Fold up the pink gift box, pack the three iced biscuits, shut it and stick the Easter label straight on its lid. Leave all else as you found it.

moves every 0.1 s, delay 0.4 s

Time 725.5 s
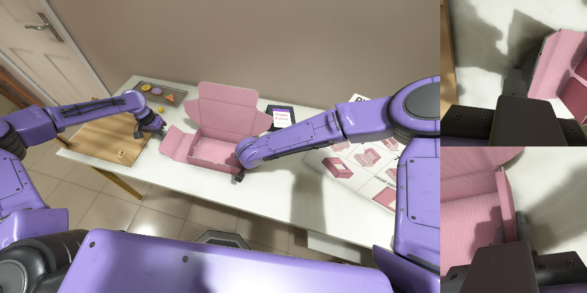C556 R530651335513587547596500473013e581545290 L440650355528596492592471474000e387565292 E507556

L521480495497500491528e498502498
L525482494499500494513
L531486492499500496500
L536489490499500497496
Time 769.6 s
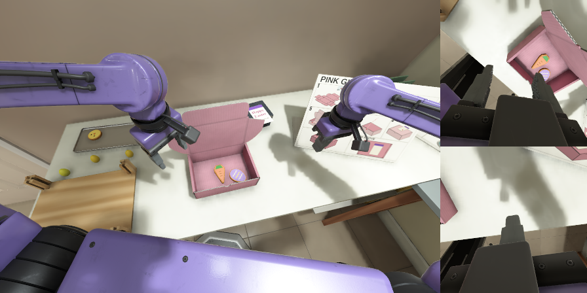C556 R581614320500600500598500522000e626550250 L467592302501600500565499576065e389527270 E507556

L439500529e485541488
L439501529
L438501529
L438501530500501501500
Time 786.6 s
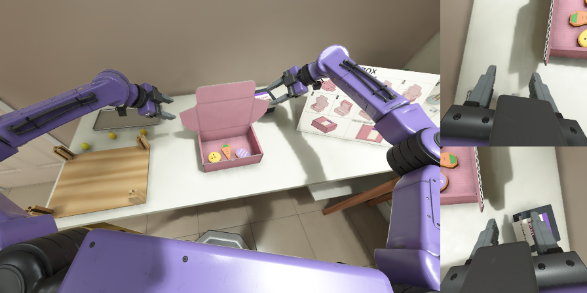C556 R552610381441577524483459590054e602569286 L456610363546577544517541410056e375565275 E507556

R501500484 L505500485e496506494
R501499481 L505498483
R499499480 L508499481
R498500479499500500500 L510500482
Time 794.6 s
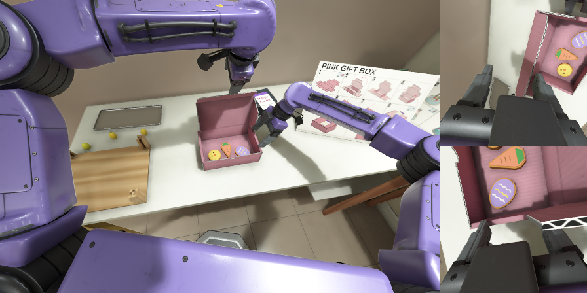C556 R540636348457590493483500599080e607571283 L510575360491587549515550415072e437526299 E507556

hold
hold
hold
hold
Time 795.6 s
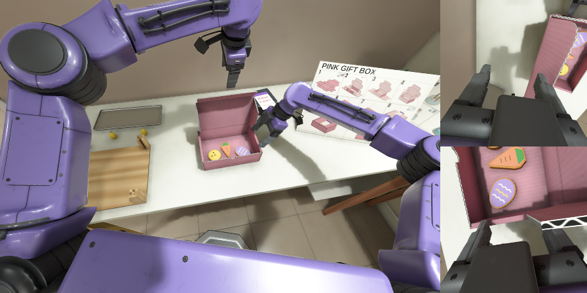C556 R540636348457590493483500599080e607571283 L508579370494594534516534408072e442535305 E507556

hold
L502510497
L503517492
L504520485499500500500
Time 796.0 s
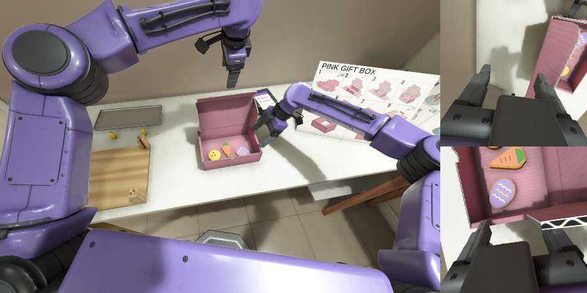C556 R540636348457590493483500599080e607571283 L508580371494594534517534408072e443535305 E507556

L505516480e492499499
L507514471497500499500e492497498
L509515464496500499500e492496497
L509519460495500499500e493495497
L509523460495500499500e494496498
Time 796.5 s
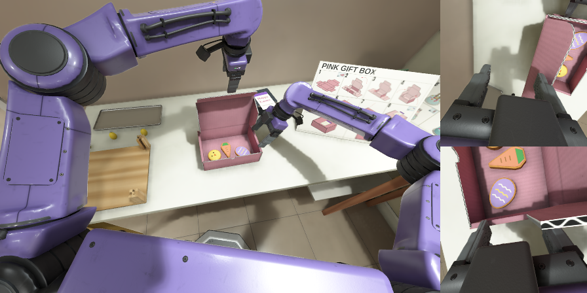C556 R540636348457590493483500599080e607571283 L509584368494594534517534408072e441535305 E507556

L508528461494500499500e496499500
L508531463494499499500e498502501
L507534466494500500500e500505503
L507537469494500500500e501508505
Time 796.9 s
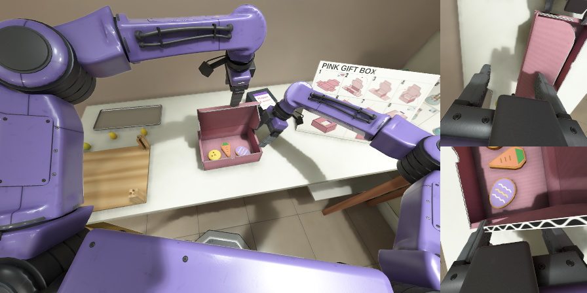C556 R540635348457590493483500599080e607571283 L511589356495595531517531406072e438533304 E507556

L506540473495500499500e502510507
L505542477495500499500e503513508
L504545484493500499500e503518510
L502544491492500499500e503522511
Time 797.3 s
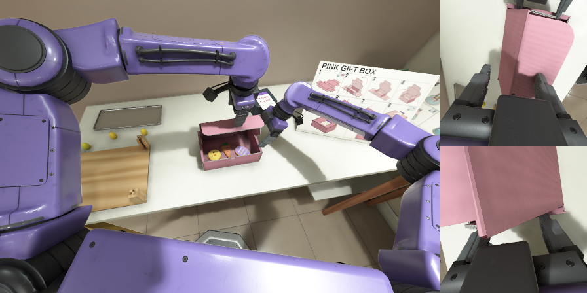C556 R540635348457590493484500599080e607571283 L514599342496597525518525405072e437533304 E507556

L501536500
L499526507499500500500
L498517513
L497513516503500501500
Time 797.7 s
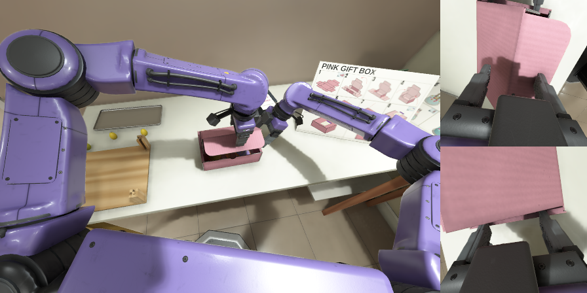C556 R540636348457590493484500599080e607571283 L516613333497598519518519403072e438538307 E507556

L497511516503500501500
L497511515504500501500
L498508511
hold
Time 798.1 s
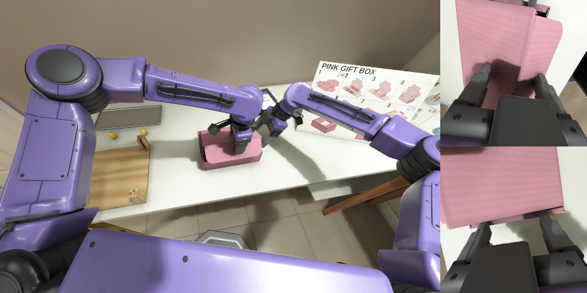C556 R540636349457590493483500599080e607571283 L516623333498599514518515403073e439543310 E507556

hold
hold
L500505504504500501500
L500509502507500501500
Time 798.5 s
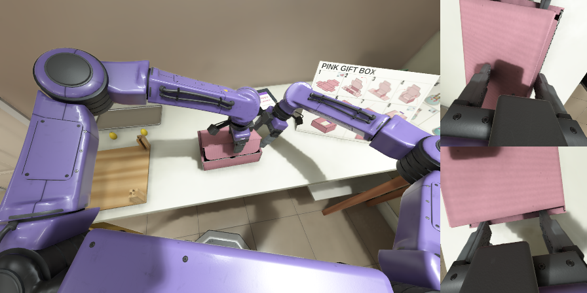C556 R540636349457590493483500598080e607571283 L515627337497598517518517403073e439545310 E507556

L501511501
R501509500 L501510500501500500513
R503503500 L501508497493500499500e497511504
R507494501 L502507492487500498506
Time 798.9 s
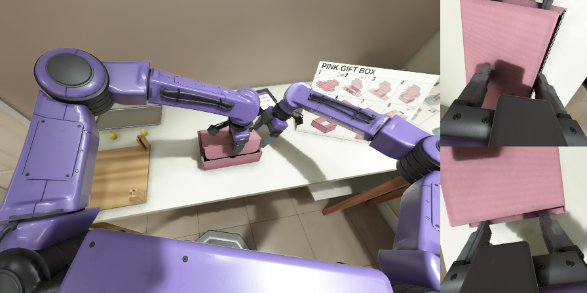C556 R540636349457590493482499598080e607571283 L515628337497598519518519403073e440545310 E507556

R516477503 L502507490483500497500
R522461505 L502510491483500497500
R519464504 L502512493486500497500
L501514496490500498500
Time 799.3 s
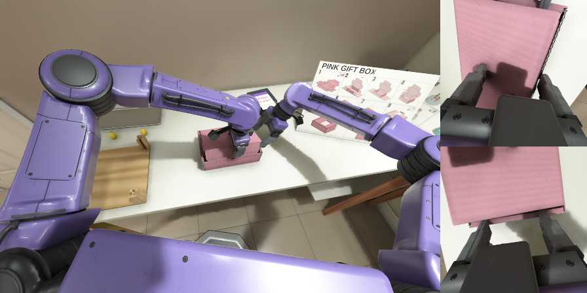C556 R540636348458590493482500598080e607571282 L515630335497598518518518403090e440545310 E507556

L500515498
L500513500
R500501500 L500510500
L500508500
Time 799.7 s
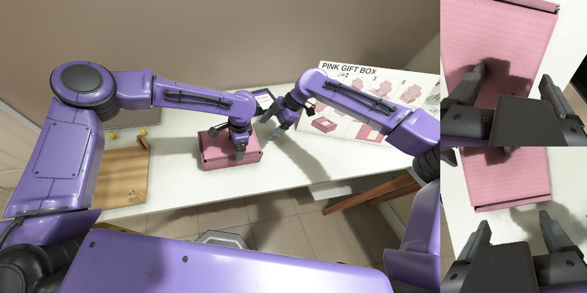C556 R546625349458591493483500598080e609566280 L516633333500600500518500402090e439551312 E507556

L500500500e497504501
L500489500
L500474500
L500461500
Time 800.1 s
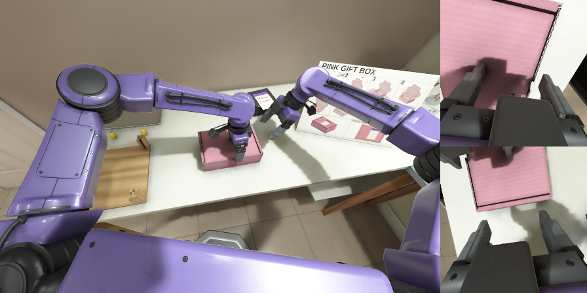C556 R547624349458591493483500598080e610565281 L516636333501600499518499402090e439553313 E507556

L500468498
R500499499 L500483498
hold
hold
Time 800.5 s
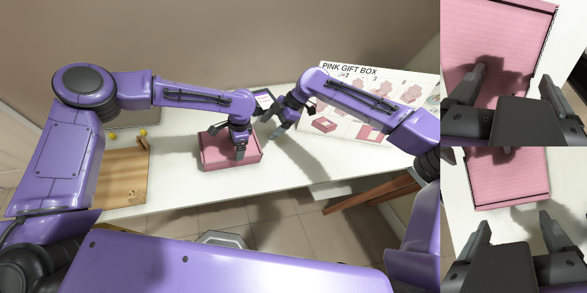C557 R547625349458591492483500598080e609565279 L516631332501600497518497402090e438552311 E507556

hold
hold
hold
L499500499
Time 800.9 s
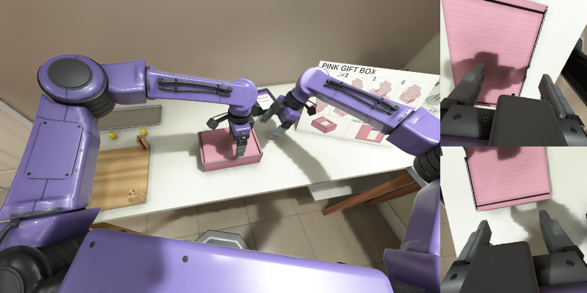C556 R547625349458591493483500598080e609565280 L516624332501600497518497402090e438548311 E507556

L499500498
L499499498
hold
hold
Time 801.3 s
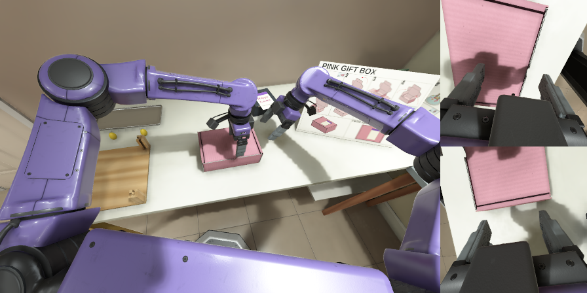C556 R547625349458591493483500598080e609565280 L516624332501600497518497402090e438548311 E507556

hold
R502500504503500499500e502504499 L492499504501500497490e485504500
R504500510507500498500 L483498508502500494469e472506499
R508500518512500497500 L469496515503500489500e451509496
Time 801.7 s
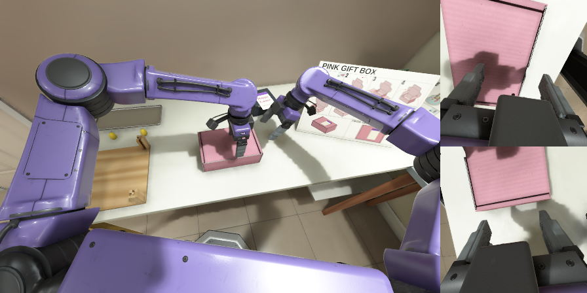C556 R547625349458591493483500598080e609565280 L515624331501600497518497402090e437547311 E507556

R509499525517501496500 L459494520504501486479e438511490
R512499528519501496500 L452493524505500484500e430515484
R513499529520501495500 L452493524505500484490e433518479
R514499529520501495500 L460494520504500487500
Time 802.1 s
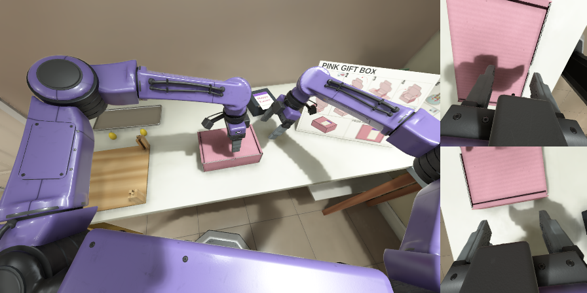C556 R548625351460591497483496598080e610566279 L512624333505600498518497402059e433548310 E507556

R514499530521501495500 L470495514503500490500
R514499530521501496500 L483497508
R514499530521501496500
R514499529520502495500
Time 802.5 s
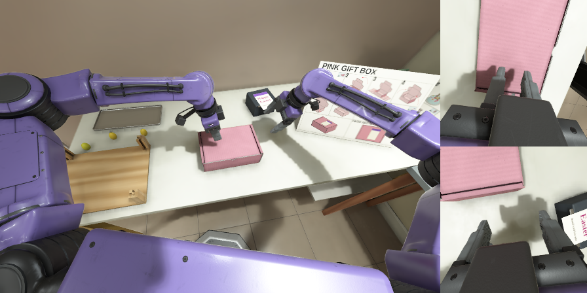C556 R552624361465592518483475595080e612566278 L496621341524597504518499402028e411553306 E507556

R514499529520502495500 L501500500500500500500
R513498529520502495500e504508496
R512497527520501495464
R509500521517501496500
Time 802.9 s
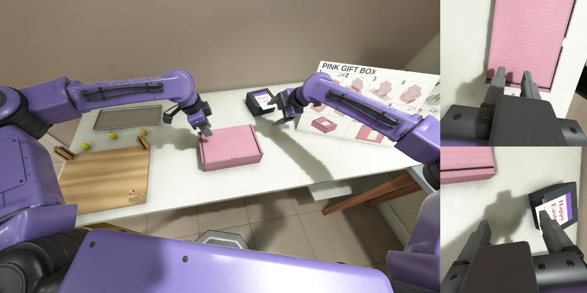C556 R557624371470586541482453586080e614567276 L490620344530595506518500402028e401556301 E507556

R506501514513501497500 L500500500
R503503506
hold
R501500500501500500500
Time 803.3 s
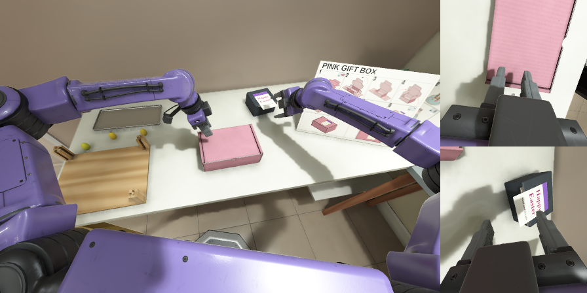C556 R562623381476576561479435573056e615569275 L490620344531595506518500402028e401556301 E507556

R500500500
hold
hold
hold
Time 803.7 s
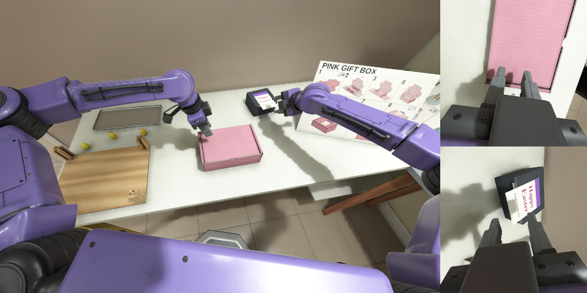C556 R563624384478571567478429568044e615570275 L490620344531595506518500402028e401556301 E507556

R498507508
R496514517500499500500
R493522526
R493525529
R492523525
R494518520
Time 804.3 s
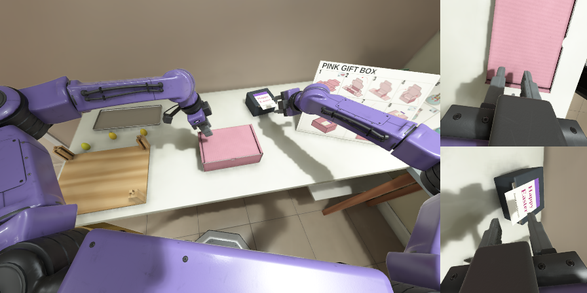C556 R563625385478571567479429567044e615571275 L490620344531595506518500402028e401556302 E507556

R496507513
R498498508
R498490504
R499487502
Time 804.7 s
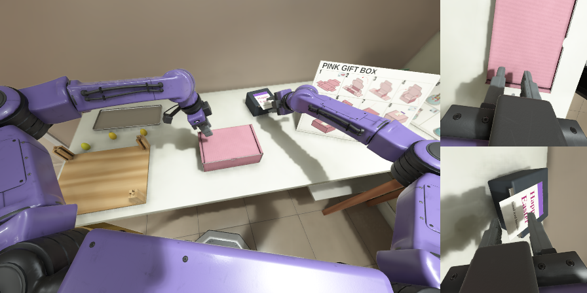C557 R560633394477571567478429567044e607574282 L490620344531595506518500402028e401556301 E507556

R500490500
R500494498500499500460e503501498
R501498497500499500460
R502500497500500500471
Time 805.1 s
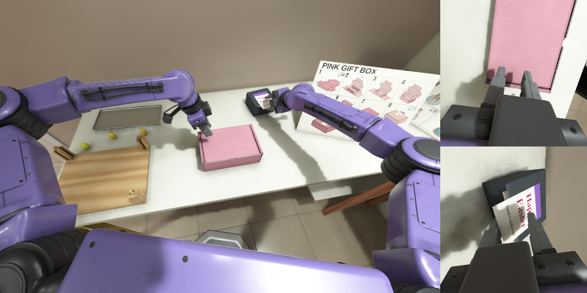C556 R559633397478571567478429567044e603575285 L490620344531595506518500402028e401556301 E507556

hold
R501501499
hold
hold
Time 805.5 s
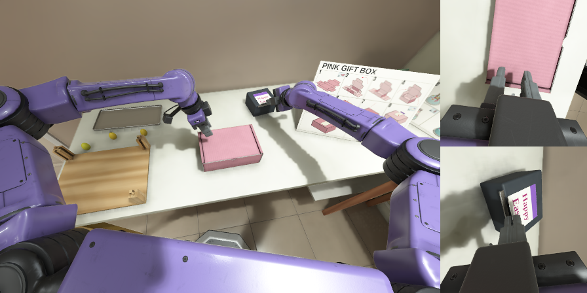C556 R559631397477571567477429567000e604575284 L490620344531595506518500402028e401556301 E507556

R501498498
R502495496
R503489492
R504483489
R504477487
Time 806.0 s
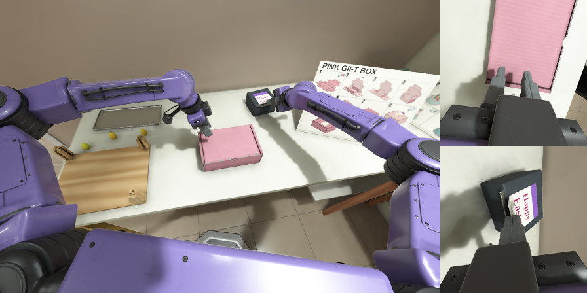C556 R559631396477571567478429567000e605575284 L490620344531595506518500402028e401556301 E507556

R504471486
R504462486e515485486
R504458488e512484488
R503467492e507489493
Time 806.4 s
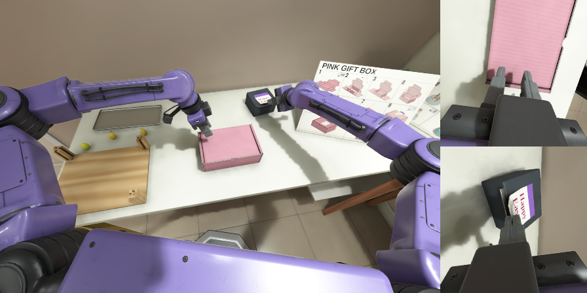C556 R560628394477571567478429567000e607573282 L490620344531595506518500402028e401556301 E507556

hold
hold
hold
hold
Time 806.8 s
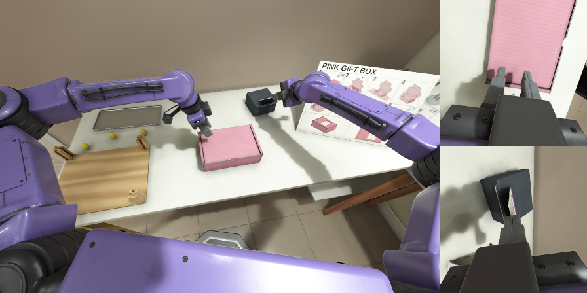C556 R562616390478570567478429567000e612568278 L490620344531595506518500402028e401556301 E507556

R498492498
R494485495
R483483486500501500500
R471490475500502500500
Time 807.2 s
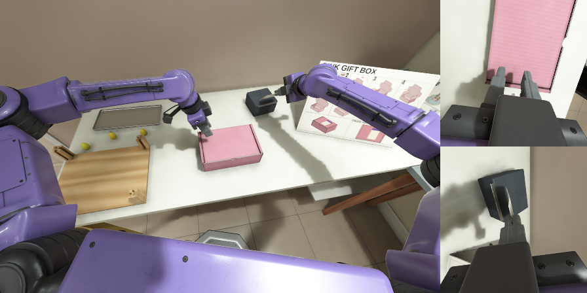C556 R562611389478571567478429567000e612566277 L490620344531595506518500402028e401556301 E507556

R461496467500503500500e502492497
R456500462500503500500
R454502461500504500500
R454503460500504500500
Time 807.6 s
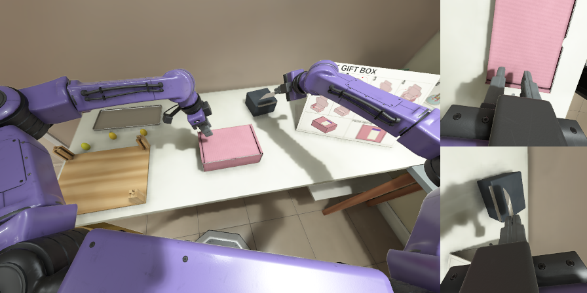C556 R560608387478571567478429567000e612564277 L490620344531595506518500402028e401556301 E507556

R454504460500504500500e491493507
R454504460499503500500e487494510
R454503461499503500500e483494513
R454502461500503500500e479491515
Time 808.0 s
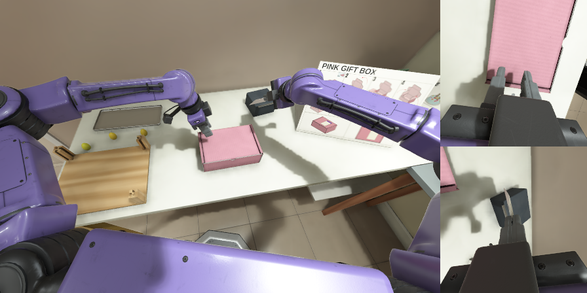C556 R545607375480570568481429568000e613561276 L490621344531595506518500402028e401556302 E507556

R454503461500504500500e475490517
R455503461500504500500e472490518
R463503467
R472504475500502500500
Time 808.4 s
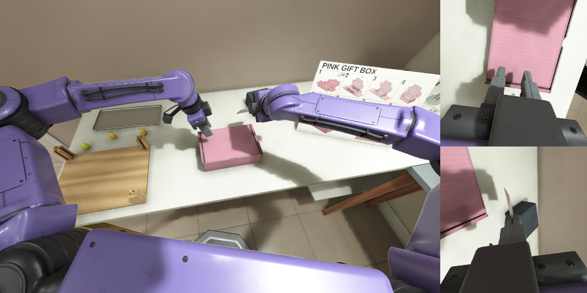C556 R529608361483571569483429569000e609558279 L490620344531595506518500402028e401556301 E507556

R484511486
R493520492
R500525492
R503525488e504512501
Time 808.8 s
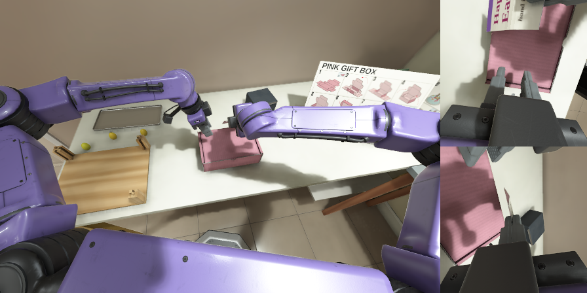C556 R513609348486570570486429569000e600555285 L490620344531595506518500402028e401556301 E507556

R504523483e505512500
R504524482e503514501
R503524483
R503525485
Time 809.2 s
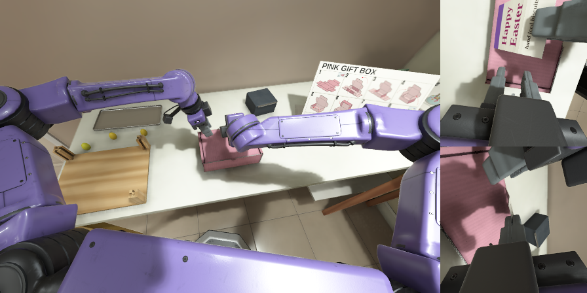C556 R509615343487570570487429569000e596556288 L490621344531595506518500402028e401556301 E507556

R502523488
R502520491
R501514494
R501509496
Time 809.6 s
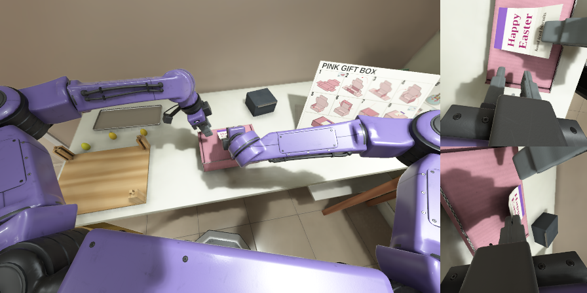C556 R510623338487570570487429569000e597560288 L490620344531595506518500402028e401556301 E507556

R500505498
hold
hold
hold
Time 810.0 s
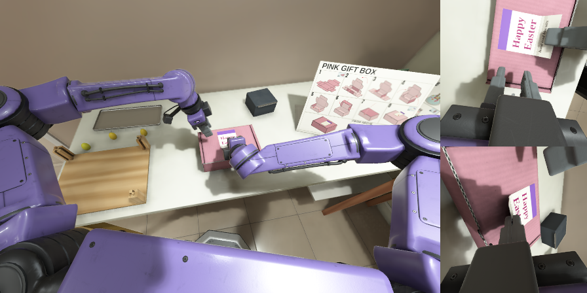C556 R511631334487570570487429569000e597564288 L490621344531595506518500402028e401556301 E507556

R500500498 L506503501
R501500497 L514507503
R501500496 L527514505501500500500
L536519506502500500500e530506518
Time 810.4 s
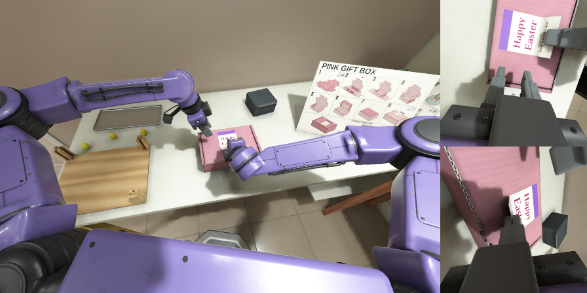C556 R511632334487570570487429569000e597564289 L490620344531595506518500402028e401556302 E507556

R501500498 L539522506e534510519
L536523506502499500500
L524523504
L511523502
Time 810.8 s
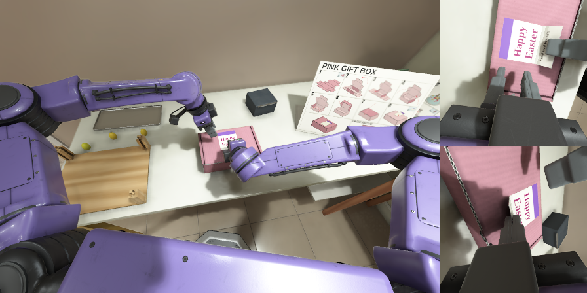C556 R511632333487570570487429569000e597564288 L496623345530595506517501402028e405556304 E507556

L502520500501500500500
L499516500
L500510500
R500500500499500500512
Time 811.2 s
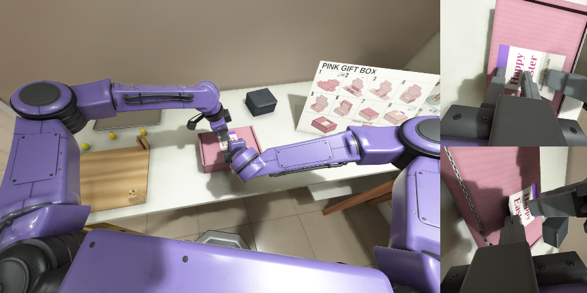C556 R511631332487570570487429569000e597564288 L507631347530595508518502402028e415559309 E507556

R499499500
R499497499
R500492495
R502487490e503495497
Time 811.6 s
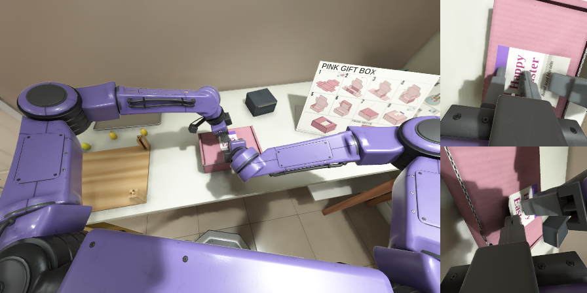C556 R512632333487570570488429569000e597564289 L508634348530595509518503402028e417561311 E507556

R504480484e507491494
R508476479499500500508
R525479486494500502500
R543484497488499503508e550491460 L500509500
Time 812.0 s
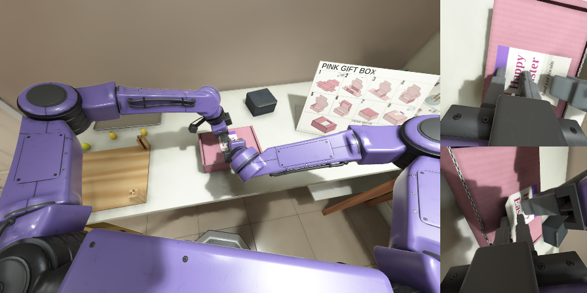C556 R511630332487571569487429570012e597563289 L508634348530595509518503402028e417560311 E507556

R558489506484499505500e561500446 L500504501
R562490508482499505508e555504443 L500497499499500501486
R561490508482499505500e546506444 L502486490
R558490507483499505504 L504477478500500500481
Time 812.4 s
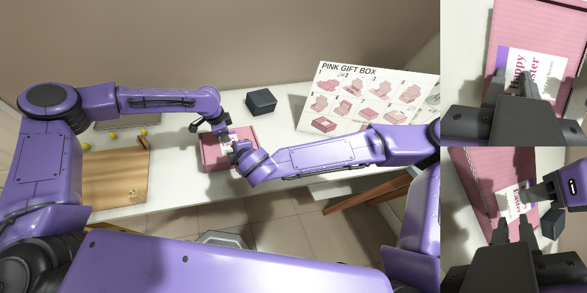C556 R516622325486573567488432572028e602559285 L508634348531595509518503402028e417560311 E507556

R549491505486499504500 L506479466e494487495
R538492503489499503500 L507492460
R522496502 L506509467
L504521479
